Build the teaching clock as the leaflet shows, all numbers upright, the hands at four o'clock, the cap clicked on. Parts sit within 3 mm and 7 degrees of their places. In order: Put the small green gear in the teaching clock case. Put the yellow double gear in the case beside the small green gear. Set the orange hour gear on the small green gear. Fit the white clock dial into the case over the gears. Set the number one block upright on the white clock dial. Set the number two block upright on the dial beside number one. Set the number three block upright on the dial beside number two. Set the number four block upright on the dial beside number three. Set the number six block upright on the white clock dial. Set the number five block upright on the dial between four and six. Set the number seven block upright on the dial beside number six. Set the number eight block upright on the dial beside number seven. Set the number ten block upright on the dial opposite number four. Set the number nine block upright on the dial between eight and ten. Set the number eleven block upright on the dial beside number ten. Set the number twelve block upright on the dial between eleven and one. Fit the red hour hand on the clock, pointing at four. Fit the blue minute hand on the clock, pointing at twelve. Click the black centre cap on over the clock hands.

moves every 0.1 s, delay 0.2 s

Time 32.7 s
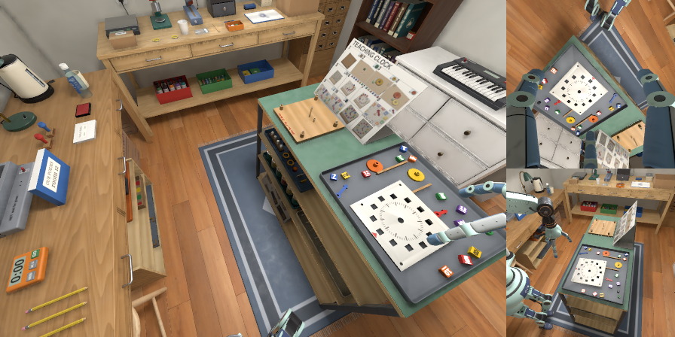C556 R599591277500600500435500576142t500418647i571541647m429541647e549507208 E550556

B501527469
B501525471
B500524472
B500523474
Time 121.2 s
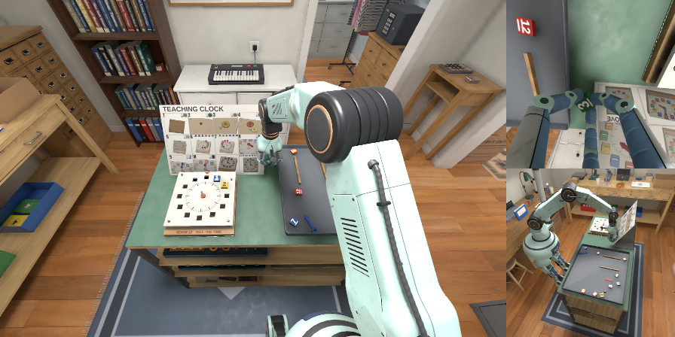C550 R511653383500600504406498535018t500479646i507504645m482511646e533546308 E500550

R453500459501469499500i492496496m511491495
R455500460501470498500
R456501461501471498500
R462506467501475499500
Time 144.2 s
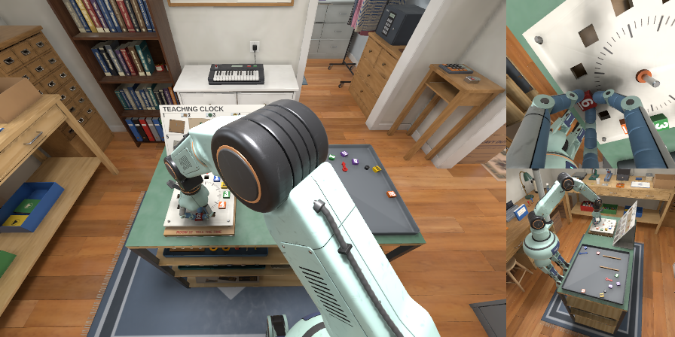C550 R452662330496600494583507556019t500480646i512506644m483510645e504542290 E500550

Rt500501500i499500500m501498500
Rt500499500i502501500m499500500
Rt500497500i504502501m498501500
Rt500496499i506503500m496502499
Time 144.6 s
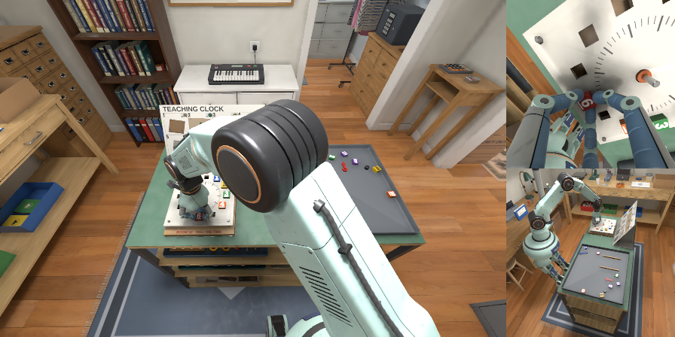C550 R452662330496600494583507556020t500480646i511506644m482510646e504542290 E500550

Rt500493500i510506501m493504500
Rt500493500i509506501
Rt500496501i507505502m497502501
R500499500t500501500m500500501
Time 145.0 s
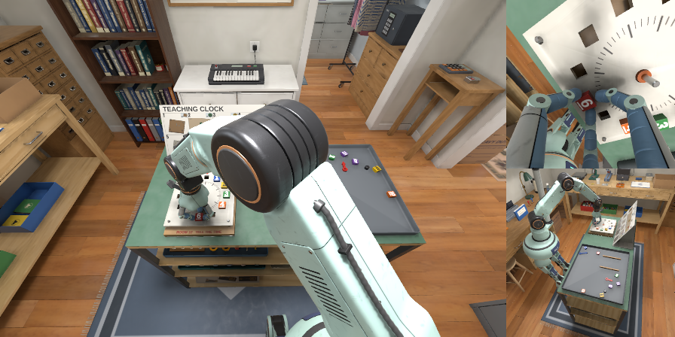C550 R452662331496600494583507556030t500475646i517509645m478512645e504542290 E500550

R500491500
R503484501
R518481508500502500500
R535482515500505499500
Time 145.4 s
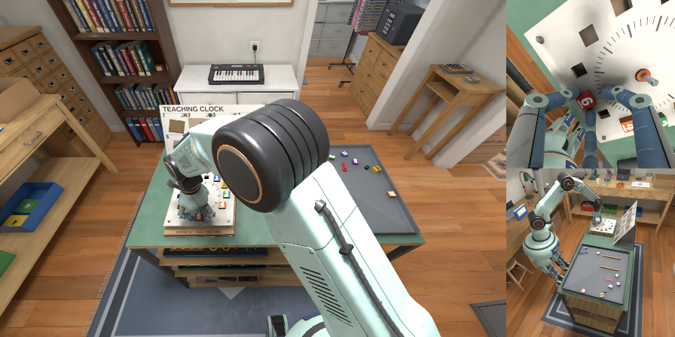C550 R452660330496600494583507556040t500472646i523513646m475514647e504541289 E500550

R548490521500507499500
R555497524501508499500
R558500525501508498500
R558500525501508498500
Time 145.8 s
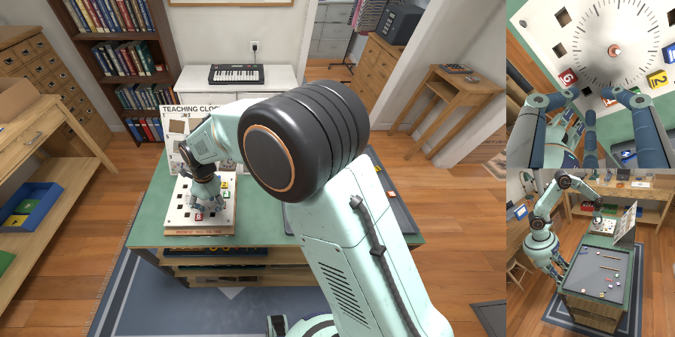C550 R462653335496600494585506552039t500473646i523514646m476514647e513536289 E500550

R558500525501508498500
R557500525501508498500
R557500525502508499500
R558500525502507499500
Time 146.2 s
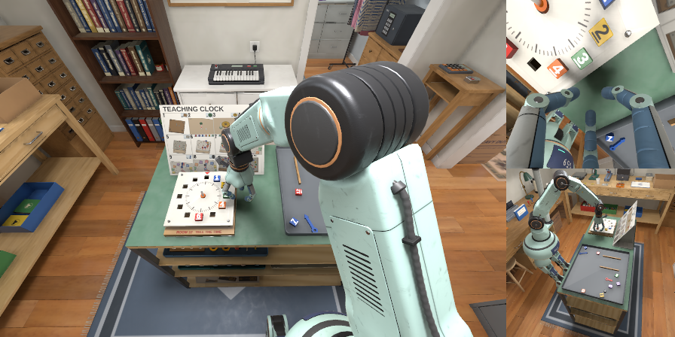C550 R491653348497600496592504539039t500473646i523514646m476514647e525533293 E500550

R559500526501508498500
R559500526501508498500
R557500525502508498500
R558500525502508499500
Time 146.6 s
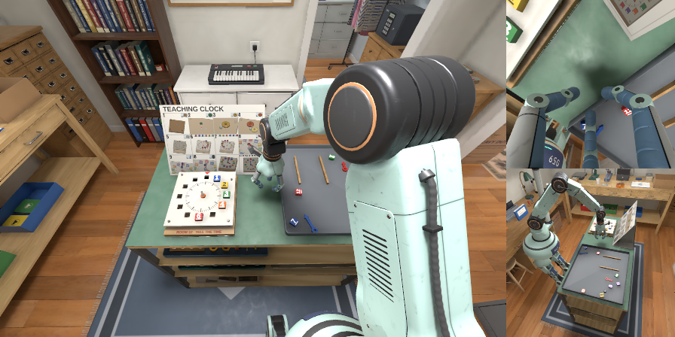C550 R513653358498600498595503530039t500473646i523514646m476514647e537533297 E500550

R557500525501508499500
R557500525501508498500
R557500525502508498500
R558500525502508499500
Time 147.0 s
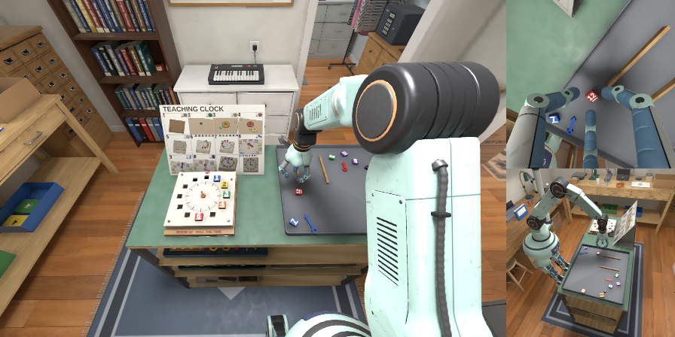C550 R542653370499600500599501516039t500473646i523514646m476514647e548536302 E500550

R557500525502508499500
R557500525502508499500
R557500525502508499500
R558500525502508499500
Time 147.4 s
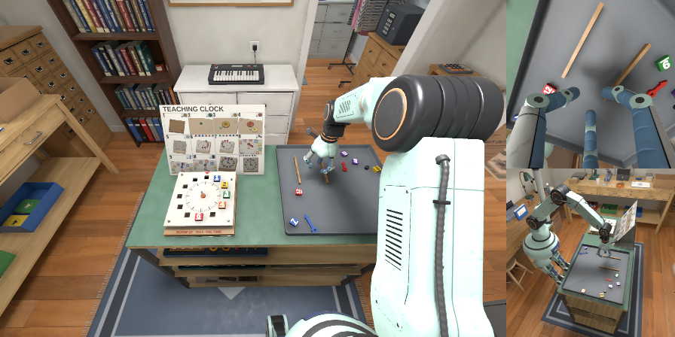C550 R567653382500600502600500504039t500473646i523514646m476514647e559542308 E500550

R558500525502508499500
R558500525502508499500
R557503525502508499500
R554507523502507499500
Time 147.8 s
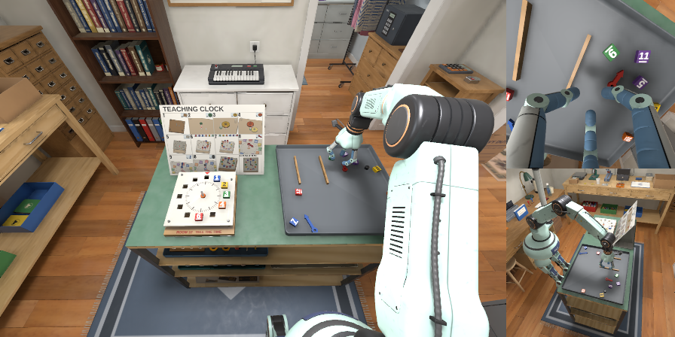C550 R589653392501600504600499493039t500473646i523514646m476514647e571554314 E500550

R541518518501506499500
R525528511501504499500
R511527506
R503517503
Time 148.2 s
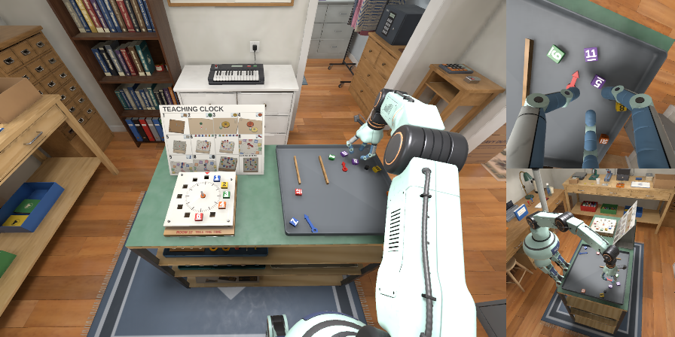C550 R613655402502600506598499482039t500473646i523514646m476514647e583575320 E500550

R500508501
hold
hold
hold
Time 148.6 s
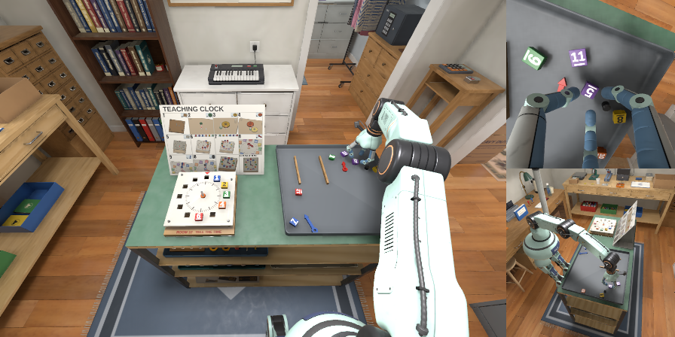C550 R618665404503600506598499480039t500473646i523514646m476514647e584583321 E500550

R499508501500499500500
R499515502500497500500
R500517502
R500513501
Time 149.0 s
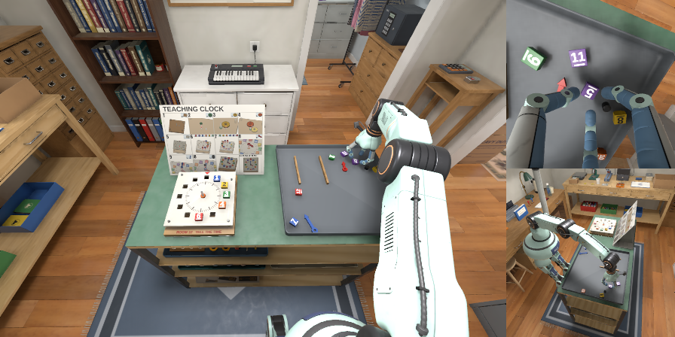C550 R618665404503600506598499480039t500473646i523514646m476514647e584584322 E500550

hold
R500502500
hold
Rt500504500i496498500m505497500
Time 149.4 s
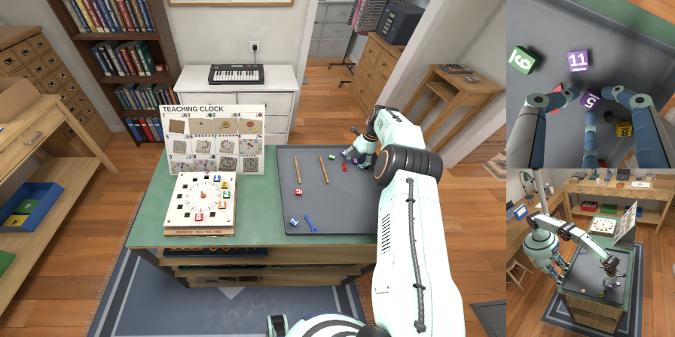C550 R617672405503600506598499482039t500473646i523514646m476514647e585588322 E500550

hold
Rt500504500i496498500
Rt500504500i496497500m505497500
Rt500504501i500499500m501500500
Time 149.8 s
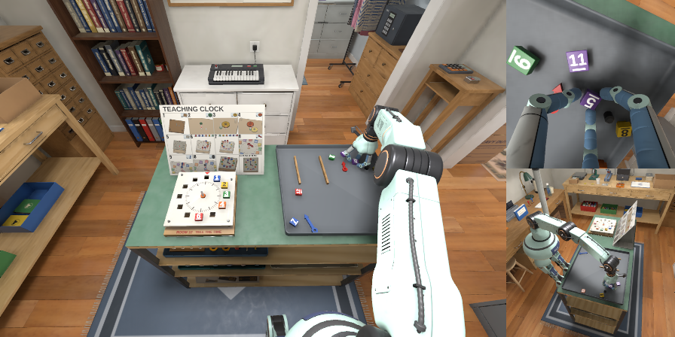C550 R617672405503600506598499482032t500476646i521512647m479512647e585588322 E500550

Rt500504501
Rt500505500
Rt500502499i495498498m505497498
Rt500504497i490495496m510494496
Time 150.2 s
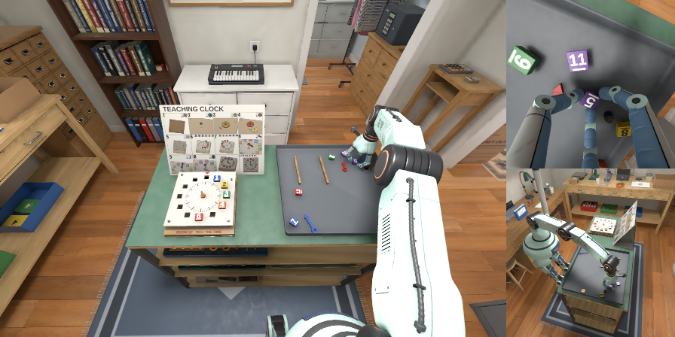C550 R617672405503600506598499482029t500480647i521511647m480511647e585588322 E500550

Rt500506496i486493494m514492493
Rm513493494
Ri488495495m513495494
hold
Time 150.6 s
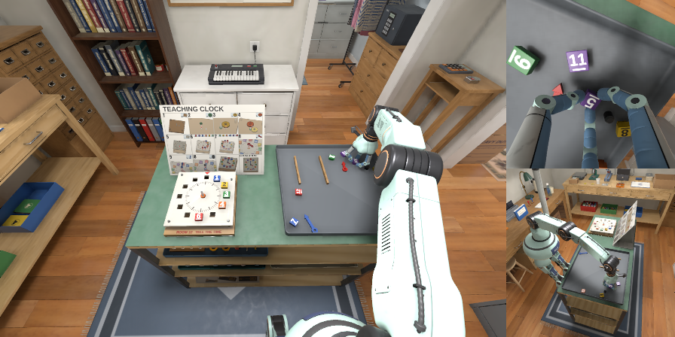C550 R617672405503600506598499482024t500482646i519510646m481510647e585588322 E500550

Rm513495495
hold
R500498500
R500492500
R499483500
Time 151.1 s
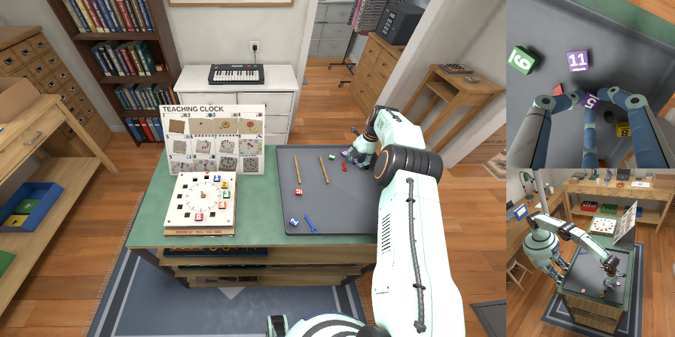C550 R617672405503600506598499482024t500482645i519509646m482509646e585588322 E500550

R497467499500498500500
R491457496500494500500
R473464488499484499500i488496495m513496494
R455477479498473499500
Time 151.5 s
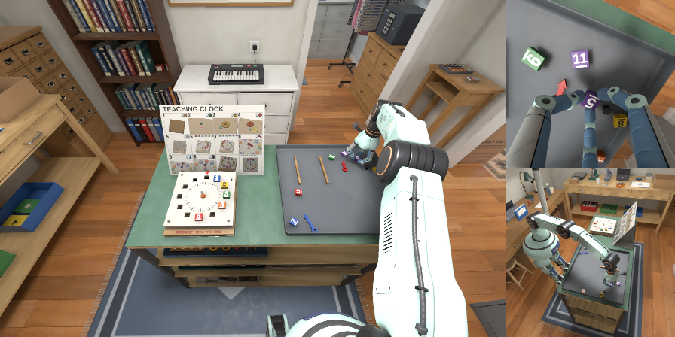C550 R617664405503600506599498484024t500482645i519509646m482509647e584582321 E500550

R446489475497467499500
R445496474497465499500
R444500474497465500500
R446500475498466500500
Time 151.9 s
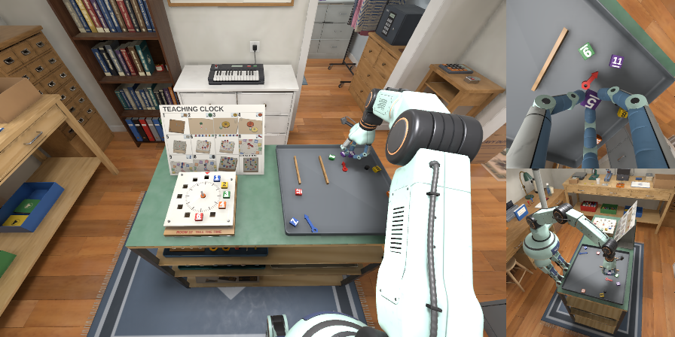C550 R600653397502600506598497519024t500482645i519509646m482510646e575558316 E500550

R445500475498466500500i487497495
R445500474498466500500
R446501475498466500500
R444501475498465501500
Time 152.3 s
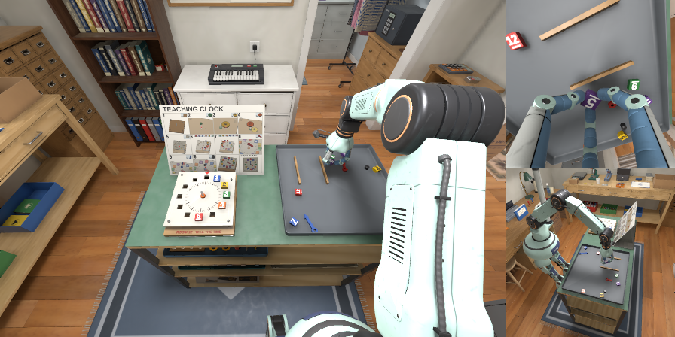C550 R576652385501600504575497566024t500482645i519510646m482510646e563544309 E500550

R445500475498466501500
R444500474498466501500
R445500475498466501500
R445500475498466501500
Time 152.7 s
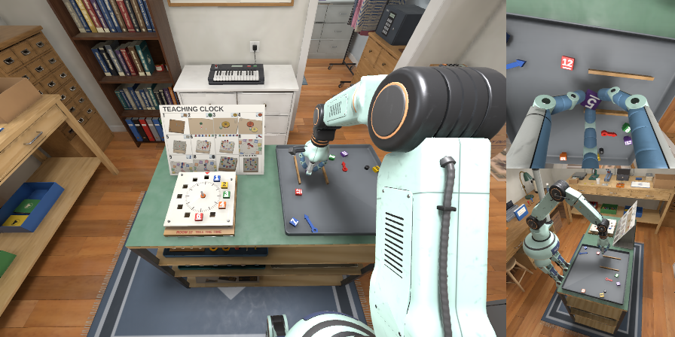C550 R551653374500600502531498595024t500483645i519510646m482510647e552536303 E500550

R444500475499466501500
R445500475499466502500
R445500474499465502500
R445500475499466502500t500505498m514496494
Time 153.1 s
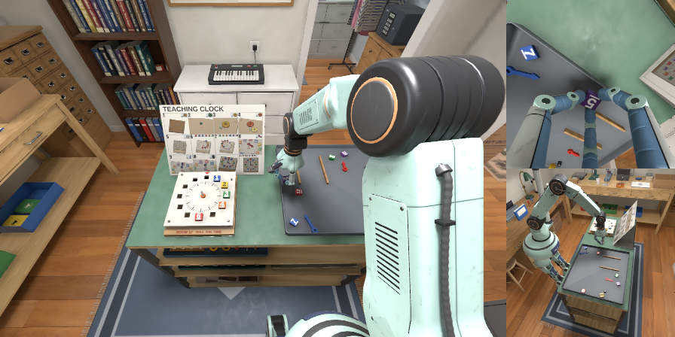C550 R530652364499600500486500599024t500483645i519510646m482510647e541532298 E500550

R446500476499467502500
R445500475499466502500
R444500474500465502500
R444500474500465503500
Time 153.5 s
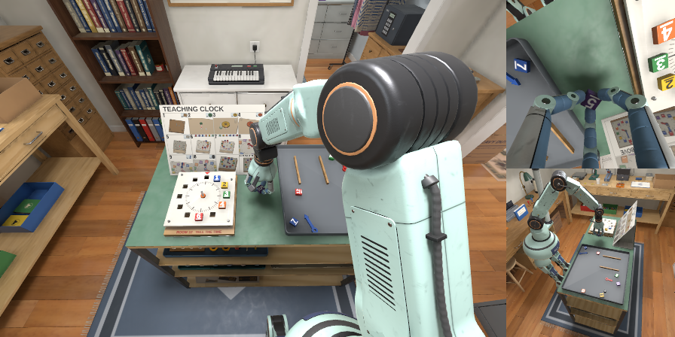C550 R506652352497600498439500579024t500483645i519510646m482510647e531531293 E500550

R445500475499466503500
R448501476500468503500
R456506479500473502500
R466510484500479502500
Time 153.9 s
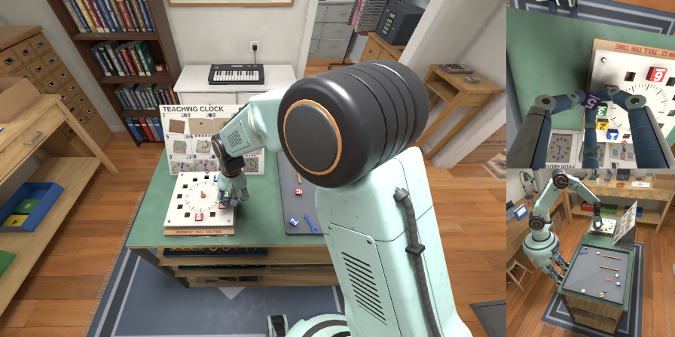C550 R482652341496600496407498536024t500483645i519510646m482510647e520532289 E500550

R481513492500489502500
R493513498500496501500t500504499i487497495m514497494
R500508500
hold
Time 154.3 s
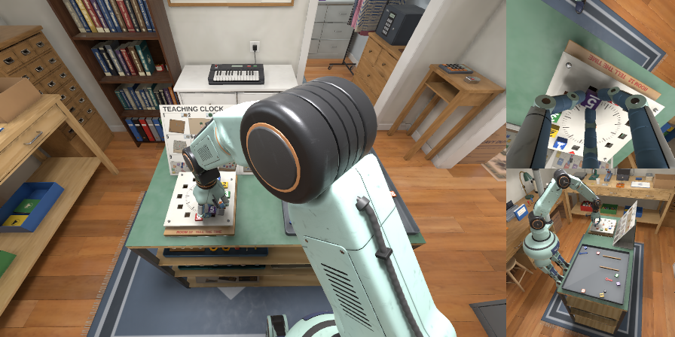C550 R464656332495600495400495499024t500483645i519510646m482510647e512535288 E500550

R500500500
hold
hold
hold
R500502500
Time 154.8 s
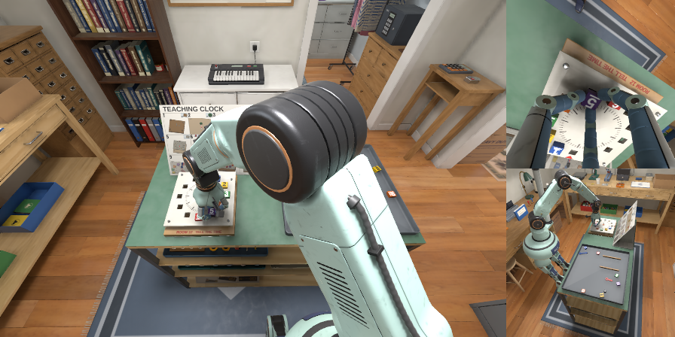C550 R463659332495600495400495498024t500483646i519510646m482510647e511537289 E500550

R499505500501500500500
R499507501
R500507500
R500505500m514497494
hold
